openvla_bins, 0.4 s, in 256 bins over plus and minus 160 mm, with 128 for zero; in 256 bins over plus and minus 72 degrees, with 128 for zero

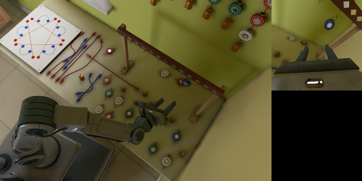R 140 54 926, 67 -51 54, 69 17 -70, 58. Base. Camera 1131, -1 -36 -93

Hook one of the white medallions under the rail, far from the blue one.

118 121 178 74 139 112 133 128 128 128
